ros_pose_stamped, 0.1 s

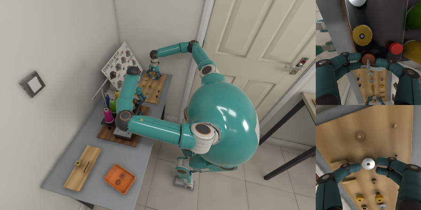R 516 -439 20, 0 -1 -100, -99 15 -1, 30, tips 0 -24 129, 12 23 130, -12 23 130. L 501 -20 148, 1 -1 -100, 99 -13 1, 30, tips 0 24 130, 12 -23 130, -12 -23 131. Base. Camera 179 618 918, 17 -64 -75, -95 -30 4
right_pose: {position: {x: 0.5161, y: -0.4389, z: 0.0198}, orientation: {x: 0.651, y: -0.759, z: 0.005, w: 0.001}}
right_gripper: {position: 0.0302}
right_thumb: {thumb_x: 0.0000, thumb_y: -0.0244, thumb_z: 0.1294}
right_index: {index_x: 0.0115, index_y: 0.0230, index_z: 0.1304}
right_middle: {middle_x: -0.0115, middle_y: 0.0228, middle_z: 0.1304}
left_pose: {position: {x: 0.5009, y: -0.0204, z: 0.1483}, orientation: {x: 0.751, y: 0.660, z: 0.000, w: 0.004}}
left_gripper: {position: 0.0303}
left_thumb: {thumb_x: 0.0000, thumb_y: 0.0243, thumb_z: 0.1295}
left_index: {index_x: 0.0115, index_y: -0.0227, index_z: 0.1305}
left_middle: {middle_x: -0.0115, middle_y: -0.0235, middle_z: 0.1306}
base: {forward: 0.0000, left: 0.0000, turn_left: 0.000}

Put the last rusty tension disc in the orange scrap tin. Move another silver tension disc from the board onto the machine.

right_pose: {position: {x: 0.5160, y: -0.4389, z: 0.0171}, orientation: {x: 0.651, y: -0.759, z: 0.005, w: 0.001}}
right_gripper: {position: 0.0296}
right_thumb: {thumb_x: 0.0000, thumb_y: -0.0243, thumb_z: 0.1294}
right_index: {index_x: 0.0115, index_y: 0.0223, index_z: 0.1303}
right_middle: {middle_x: -0.0115, middle_y: 0.0224, middle_z: 0.1302}
left_pose: {position: {x: 0.5009, y: -0.0203, z: 0.1451}, orientation: {x: 0.751, y: 0.660, z: 0.004, w: 0.004}}
left_gripper: {position: 0.0306}
left_thumb: {thumb_x: 0.0000, thumb_y: 0.0243, thumb_z: 0.1296}
left_index: {index_x: 0.0115, index_y: -0.0228, index_z: 0.1313}
left_middle: {middle_x: -0.0115, middle_y: -0.0237, middle_z: 0.1305}
